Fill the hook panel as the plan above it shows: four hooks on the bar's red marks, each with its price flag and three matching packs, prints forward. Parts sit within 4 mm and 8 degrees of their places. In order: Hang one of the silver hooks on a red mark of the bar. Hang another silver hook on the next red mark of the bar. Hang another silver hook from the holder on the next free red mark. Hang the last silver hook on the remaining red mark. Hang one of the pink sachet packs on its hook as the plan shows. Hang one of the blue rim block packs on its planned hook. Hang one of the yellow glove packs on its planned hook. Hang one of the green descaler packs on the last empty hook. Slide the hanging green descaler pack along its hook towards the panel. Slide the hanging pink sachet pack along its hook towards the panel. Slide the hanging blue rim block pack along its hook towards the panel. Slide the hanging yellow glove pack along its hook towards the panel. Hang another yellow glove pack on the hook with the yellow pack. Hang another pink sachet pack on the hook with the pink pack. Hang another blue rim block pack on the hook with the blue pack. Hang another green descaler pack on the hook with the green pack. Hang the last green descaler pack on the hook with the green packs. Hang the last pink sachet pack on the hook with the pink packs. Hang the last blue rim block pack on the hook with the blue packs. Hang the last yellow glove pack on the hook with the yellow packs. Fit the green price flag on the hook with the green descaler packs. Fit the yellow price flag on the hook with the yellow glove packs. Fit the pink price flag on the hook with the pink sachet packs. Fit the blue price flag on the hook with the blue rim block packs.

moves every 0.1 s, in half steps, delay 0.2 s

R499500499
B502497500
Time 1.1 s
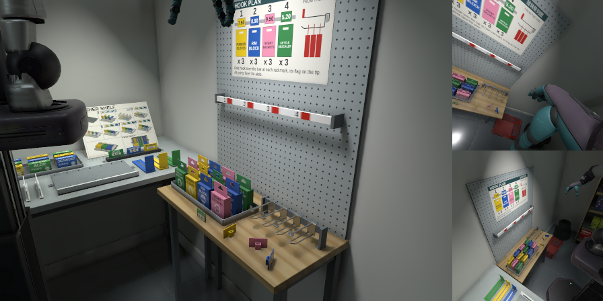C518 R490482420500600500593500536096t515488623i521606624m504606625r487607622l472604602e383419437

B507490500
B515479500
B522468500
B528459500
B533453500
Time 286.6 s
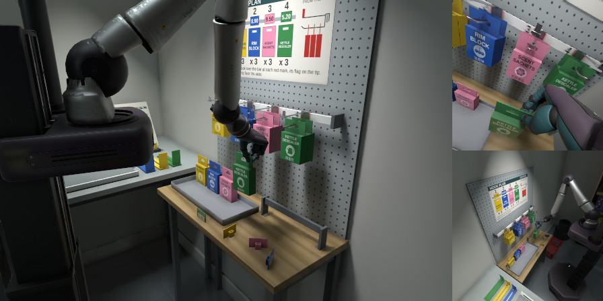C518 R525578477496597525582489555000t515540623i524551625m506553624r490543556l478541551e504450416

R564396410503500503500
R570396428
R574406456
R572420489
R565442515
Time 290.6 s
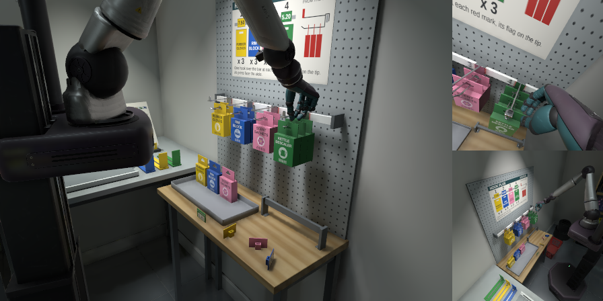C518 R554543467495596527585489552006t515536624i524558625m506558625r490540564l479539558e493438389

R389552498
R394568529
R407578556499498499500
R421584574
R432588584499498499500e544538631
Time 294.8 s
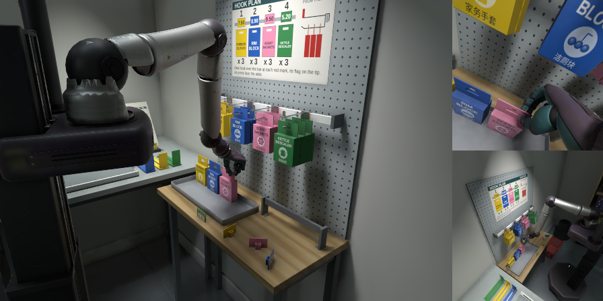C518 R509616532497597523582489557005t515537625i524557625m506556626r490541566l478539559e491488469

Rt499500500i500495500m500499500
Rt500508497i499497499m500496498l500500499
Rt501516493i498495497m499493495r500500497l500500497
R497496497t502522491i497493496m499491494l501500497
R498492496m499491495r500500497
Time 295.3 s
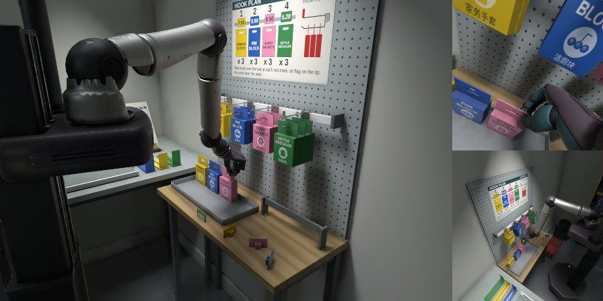C518 R509616532497597523582489557000t515540624i524553625m506553626r490541565l478539559e491488469

R492480488t502519492i498491496r500500497l501501498
R489466477501500501500l501501498
R482450454r500500497l500500498
R479438433m499490495r500500497l500500498
R484424416501500501500
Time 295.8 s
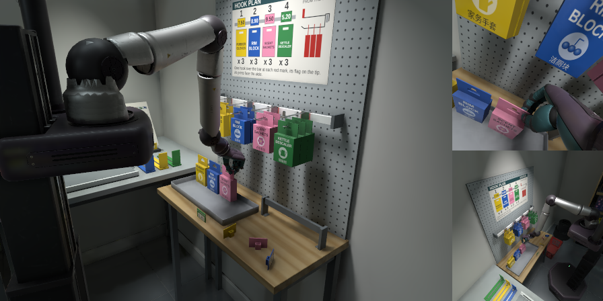C518 R508612529497597523582489556000t515542624i524554625m506553625r490541561l479540555e492484467

R492410407r500501497l500501498e525408431
R503400404e522400418
R512394403501500501500e513396410
R518392408t502518493r500501499l500501499
R522390410502500504500
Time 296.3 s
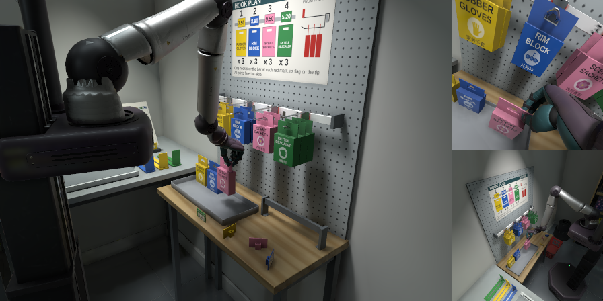C518 R507595512497597524582489556000t515542624i524554625m505553625r490541557l478541552e496466454

R525388412
R529386413r499501499l500500499
R534384420501500501500
R538384427501498501500
R547388445
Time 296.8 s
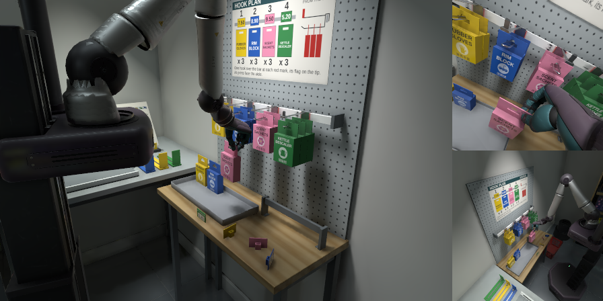C518 R512576497495597525582490556000t515541624i524554625m505553625r490542556l478542551e494449438

R550394465503500503500
R554410494
R553430515
R550452528
R544470532
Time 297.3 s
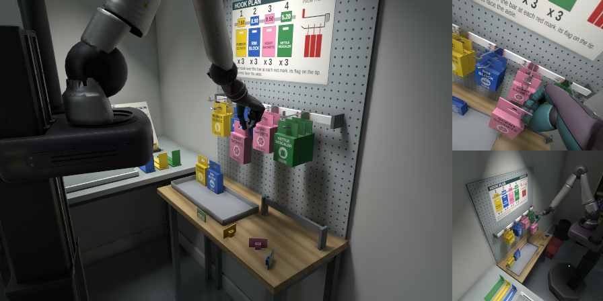C518 R522554490494596527582490556000t515541624i524554625m505553625r489543556l478542551e483433418

R531482522
hold
hold
hold
hold
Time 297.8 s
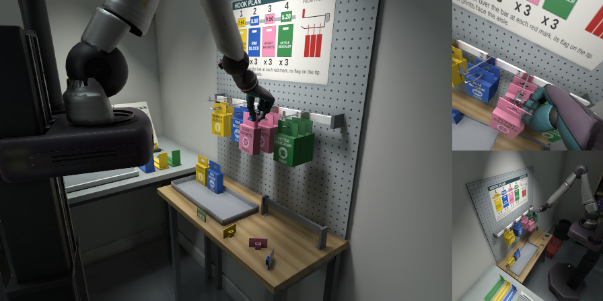C518 R528550495494596526582490556000t515541624i524554625m505553625r489543556l478542551e483433419

R503500500500496500500
R506500503500492497500
R510500504498488496500
R512498505498488496500
R518498510
R522500514499494499500
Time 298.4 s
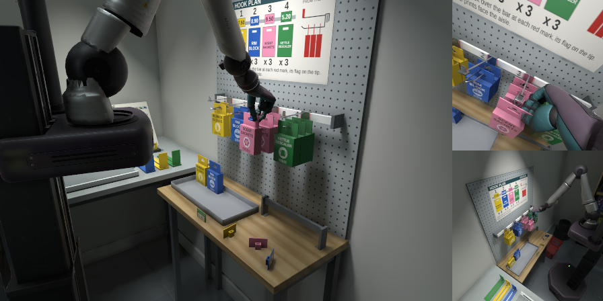C518 R529551495494596526580489559000t515541624i524554625m505553625r489543556l478542551e486434417

R525502517
R525504517
R521504513m501491496
R512506508
R506504503
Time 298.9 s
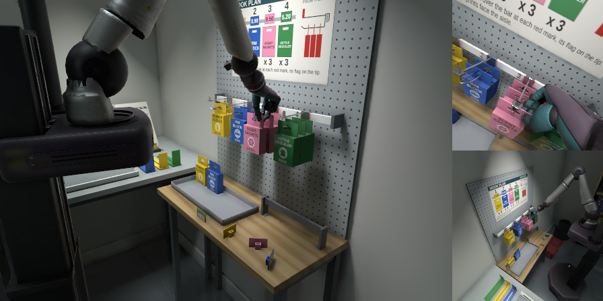C518 R534551499494597524578489562000t515541624i524554625m505553625r489543556l478542551e489437419

hold
hold
hold
Rt500509497i499496499m499495498
Rt499500500i500499500m500499500
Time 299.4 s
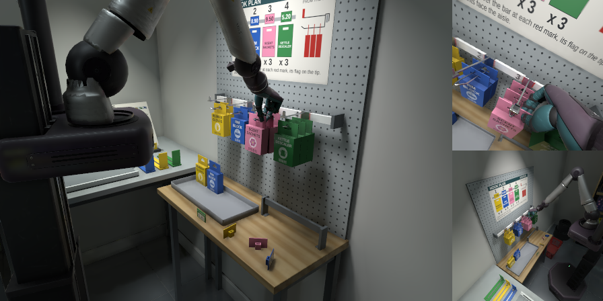C518 R535552500494597524578489562000t515541624i524553625m508553625r489543556l478542551e490437420

Rt500498500i500502500m500502500
Rt500497500i500504500m500504500
hold
Ri500502500
Rt500499500i500499500m500502500r500500503l501499503
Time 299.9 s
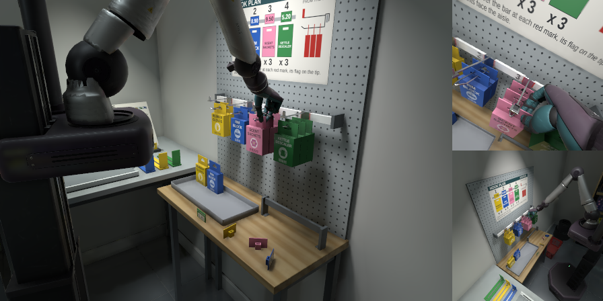C518 R535552500494597524578489562004t515538624i524557625m508556626r489543556l478542551e490437420

Rt500499500i500499500m499501500r500499504l500499503
R500488497t500498500r501497505l501498506
R501470496i500501500r500498505
R499452489t500499500r500499505l500500503
R495442479r500500504l500500502
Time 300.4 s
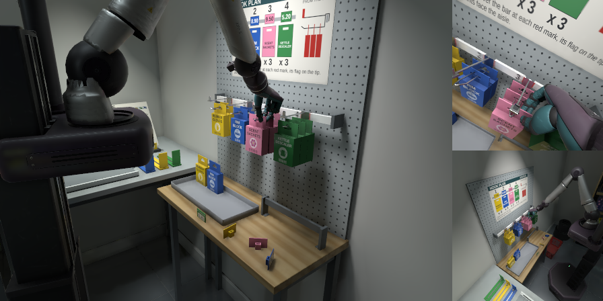C518 R535552500494597524578489562006t515537624i524557625m507558626r490541561l478540555e490437420

R478450462500502500500l500500502
R453466445r500500502l501499502
R426492442500504500500
R401522454
R390550485
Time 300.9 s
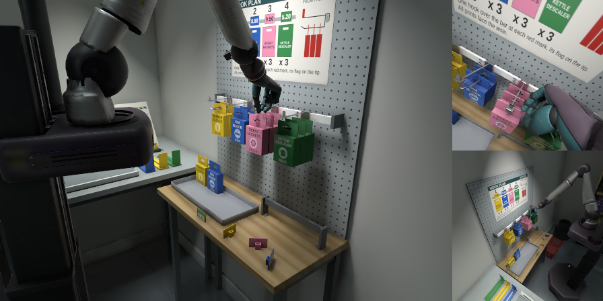C518 R530543493494597525578489561007t515536624i524558625m507558626r490540566l479539559e481430412

R393572517500502500500
R405586546497504500500
R420594565
R432598579
R440600585499502499500
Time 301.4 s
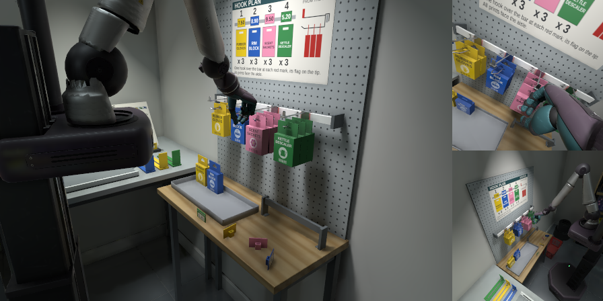C518 R510556496494597524580490560007t515536624i524558625m507558626r490540566l479539559e478432426

R447602589
R450602592500502497500
R453602595e505596617
R453600597501504499500e496600612
R456600597500504500500
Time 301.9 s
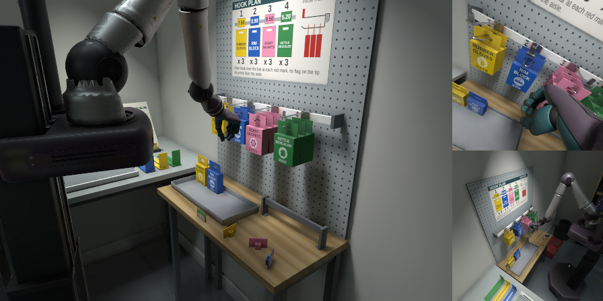C518 R501574512495597524580490559007t515536624i524558625m507558626r490540566l479539559e481444446

R457600599
R462598600500502500500
R467596602
R477590600501504499500
R490582595
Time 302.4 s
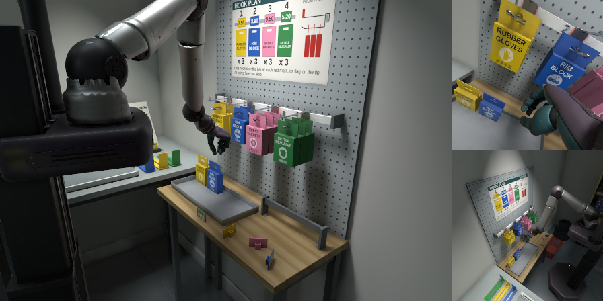C518 R492596535495597523581490557007t515536624i524558625m507558626r490540566l479539559e477468470

R503568583
R516550566
R521532546
R516516525500500500500
hold
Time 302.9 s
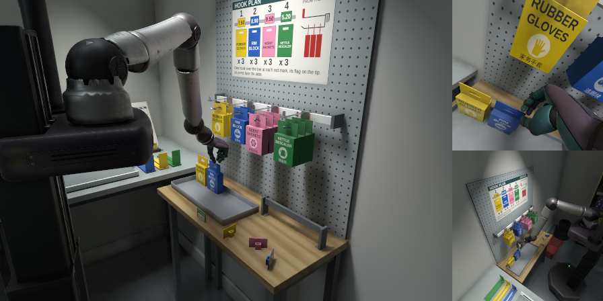C518 R493610551496597523582490556007t515536624i524558625m507558626r490540566l479539559e472485479

R501500501
hold
hold
R500508497t500496500i500504500m500504499
R497520497500500497500
R497530497t500496500
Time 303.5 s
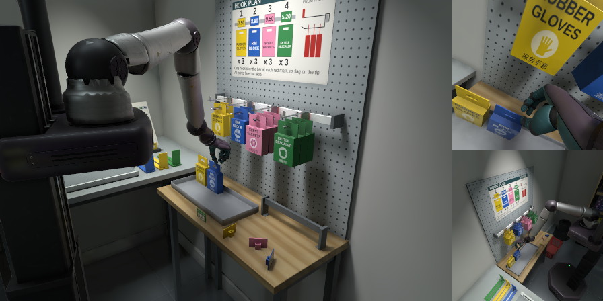C518 R494611552496597523582490556008t515535624i524558625m507558626r490540566l479539559e471487480

R497532497
hold
R500512497
hold
hold
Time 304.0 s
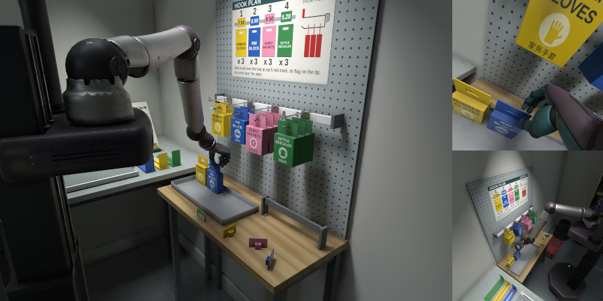C518 R494616552497597523582489556015t515532624i524562625m507562625r490540566l479539559e471491481

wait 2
Rt500505500i500496500m499496500
hold
Rt500505500i500495500m500496500
Rt500505500i500495500m500496500
Rt500504500i500495500m500496500
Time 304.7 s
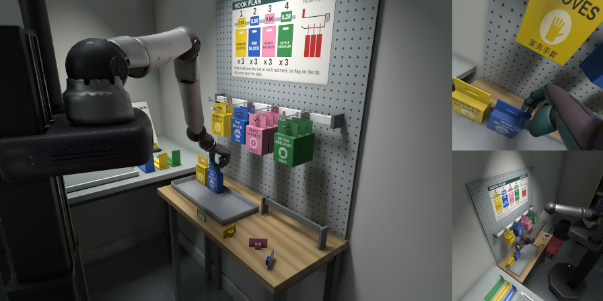C518 R494616552497597523582489556008t515536624i524558625m506559625r490540566l479539559e471492481

Rt500504500i500495500m500496500
Rt500505500i500495500m500496500
Rt500500499i500499500m500496500
Rt501508497i499496498m500498499r500500499
Rt502516494i498493497m499495497r500500497l500500498
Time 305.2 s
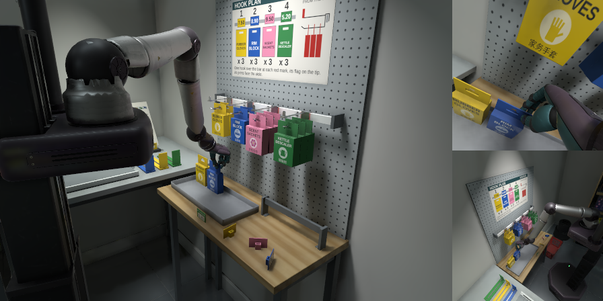C518 R494616552497597523582489556000t515539625i524553626m506554625r490540566l479539559e471492481

Rt503522491i497491496m499493495l501500497
Rt502520492r500500497
Ri497490495m500491495r500500497l501501497
Ri498490496r500500497
R500496497r500500497l500500498
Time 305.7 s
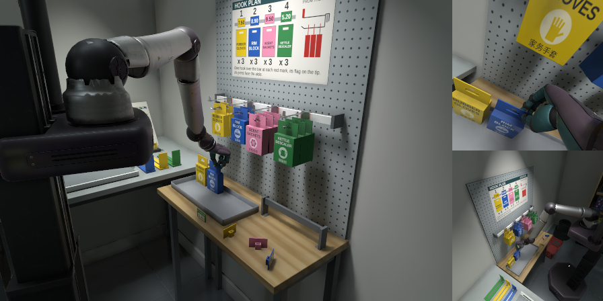C518 R494616552497597523582489556000t515541624i523553625m506554625r490540563l479539557e471492481

R500492497r500500497l500500498
R494484492
R489470482r500501497l500501498
R481452464501500501500
R476434443
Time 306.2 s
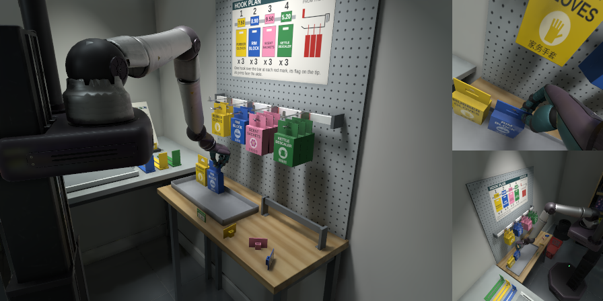C518 R494616552497597523582489556000t515541624i524552625m507553625r490540559l479540553e471491481

R476416425r500501499l500501499
R484400413501500501500
R494386408
R502380408501500501500r499501499l500501499
R509376409503500503500
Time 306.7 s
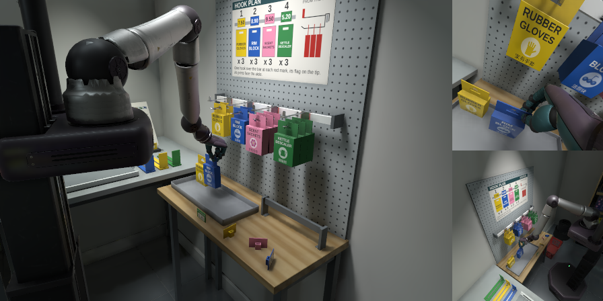C518 R490601540497597524582489556000t515541624i524552625m507553625r490541557l478541551e474471473

R514374413
R521372417
R524370422500500503500
R532370435500500503500
R541374451
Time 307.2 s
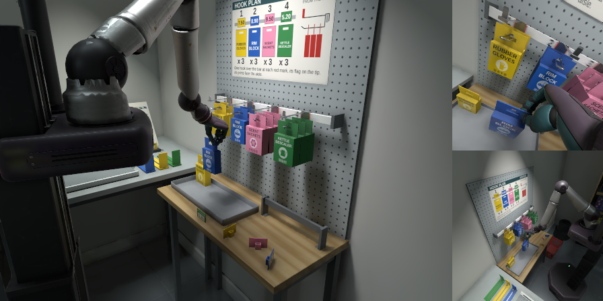C518 R493577524496597526582489556000t515541624i524552625m507553625r490542556l478542551e474447456

R548386476501500501500
R551406503501500501500
R549432523
R549454533501500501500
R541474529
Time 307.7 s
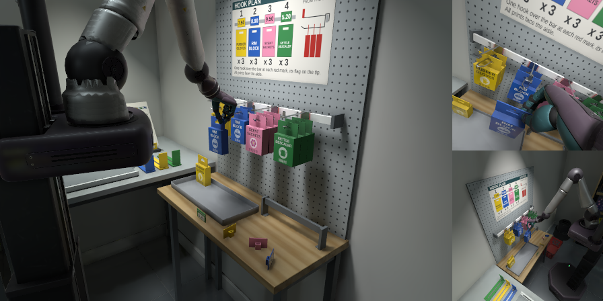C518 R501555518495596526583489555000t515541624i524552625m507553625r490542556l478542551e467434442

R527484518t504519493r500501500
hold
hold
hold
hold
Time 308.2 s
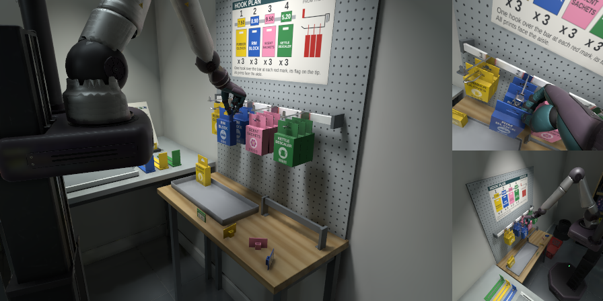C518 R507550523494596527583490556000t515541624i524553626m507553625r490543556l478542551e465434443

R508500500501500501500
R516502503502502504500
R523502507
R526502513
R528502517
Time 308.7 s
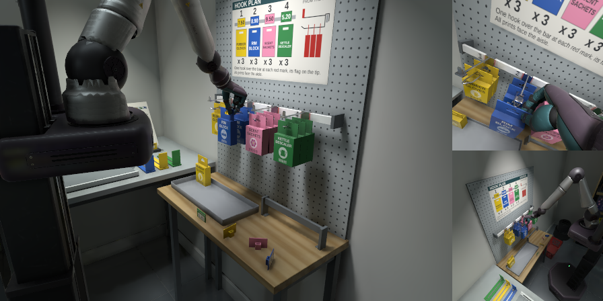C518 R509550523493596527583490555000t515541624i524553626m507553625r490543556l478542551e467435443

R526504516
R521506513
R512506508
R507504504
hold
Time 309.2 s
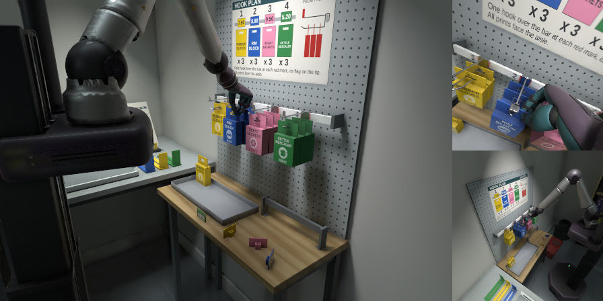C518 R514552526492596527583491555000t516541624i524553626m507553625r490543556l478542551e468437446

hold
hold
hold
Rt501510497i499495498m499495498
Rt500501500i500499500m500499500
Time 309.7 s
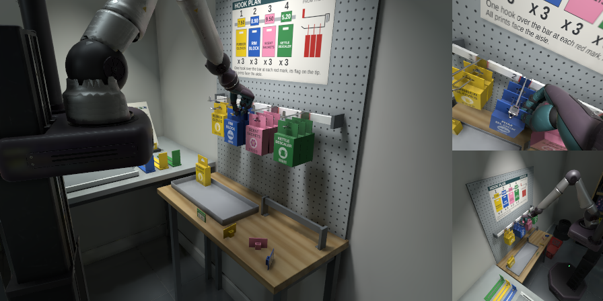C518 R515552527493596527583491555000t516541624i524553626m507553625r490543556l478542551e469438447

Rt500498500i500502500m500502500
Rt500496500i500504500m500504500
hold
Ri500503500
Rr500499501l500499501
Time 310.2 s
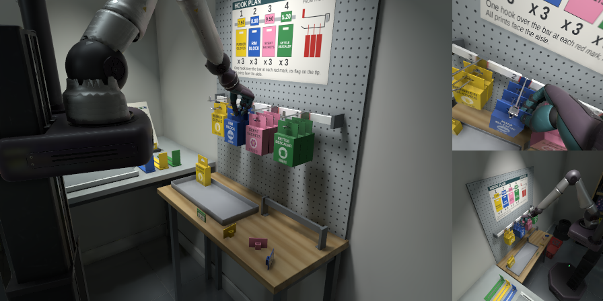C518 R515552527493596527583491555003t515538625i524555626m507556625r490543556l478542551e469438446

hold
R498486496
R500468494r500500501
R498452487r500500502l501500501
R493446475501500499500r500499504
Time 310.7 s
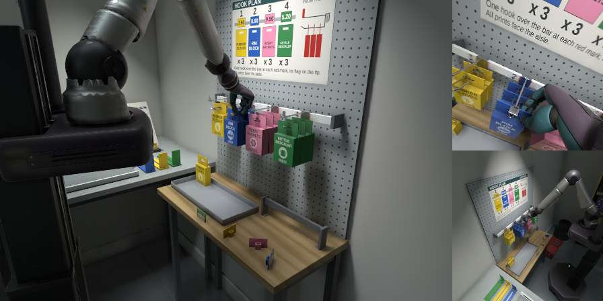C518 R515552527493596527583491555006t515537625i524558626m507558625r490542557l478541552e468437446

R478462459501500496500l501498505
R457492440501500496500t500499500r500497504l500499503
R434530438501500493500r500498503
R413562447501500493500m499500500r500499503l500500502
R404584473501500493500
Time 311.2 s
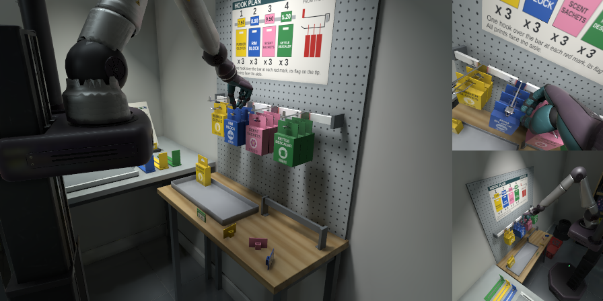C518 R512545522494596528583489555006t515536625i524558626m507558625r490540561l478540555e464432441

R401598503503500494500
R407602535503500494500r500501501l501500502
R417602560503500494500r500501501e513584606
R426600576503502494500r500501501
R435600587503502494500r500500501l500500501
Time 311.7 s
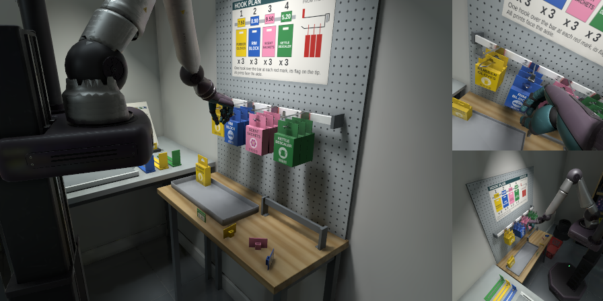C518 R494563520499596529583485554007t515536625i524558626m506558625r490540565l478540558e470441450

R443598594r500500501
R447598598501500496500
R452596602501500496500
R458596604503500494500
R464594610503500494500
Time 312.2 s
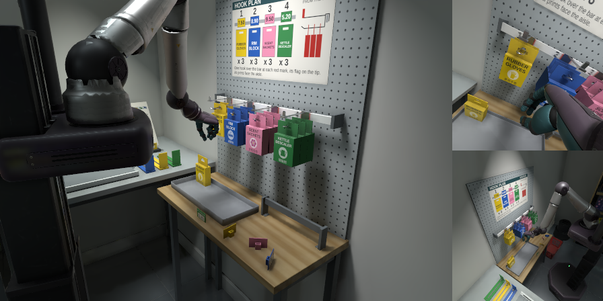C518 R482582538502596530582482554007t515536625i524558626m506558625r490540566l478540559e466461471

R471594611503500494500
R479590610503500494500
R490584604503500494500
R502570591503500494500
R517552571
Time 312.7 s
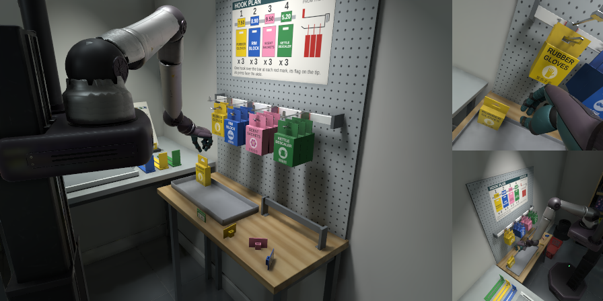C518 R476600558505595530582479553007t515536625i524558626m506558625r490540566l478540559e461480482

R521532548
R517516526
R509504511501500499500
hold
hold
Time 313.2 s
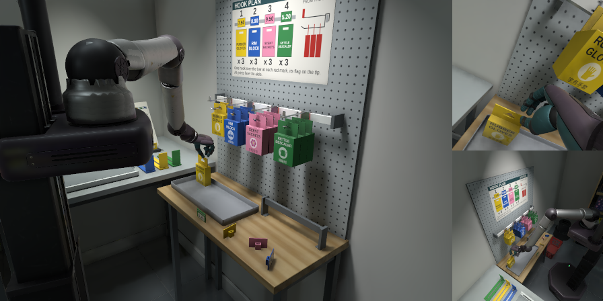C518 R478611572508595531581476553007t515536625i524558626m506558625r490540566l478540559e458498486

hold
R500504497497500503500t500496500i499504500m500504500
R501510499496500507500
R501516499493498510500i500504500
R500516500493498510500
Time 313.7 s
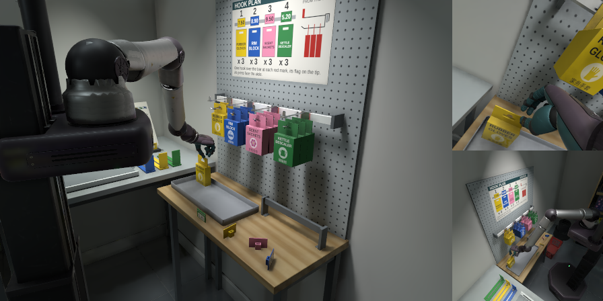C518 R479611572507595530582477553010t515534625i524559626m506559625r490540566l478540559e458499486

R500516500493498510500
R500514500493498510500
R501514499493498510500
R501514499495498509500
hold
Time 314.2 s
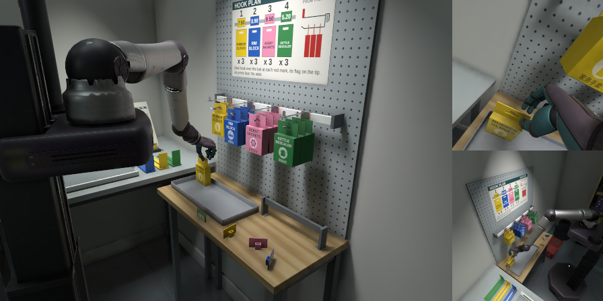C518 R479615573500597525582486555015t515532625i524562626m506562625r490540566l478540559e462502485

R500506497497498503500
hold
R500498497
hold
hold
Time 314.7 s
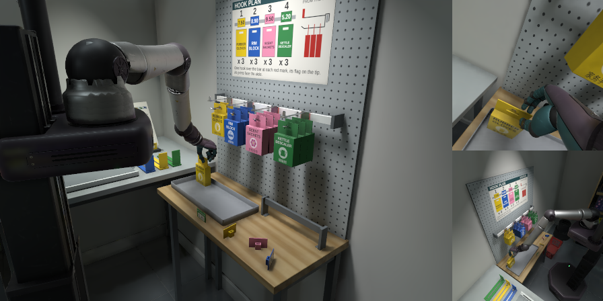C518 R479617573497597523582489556015t515532625i524562626m506562625r490540566l478540559e463503485

Rt500507500i500494500m500495500
hold
Rt500507500i500493500
Rt500506499i500493499m500495500
Rt500505499i500494499m500495500
Rt500503500m500495500
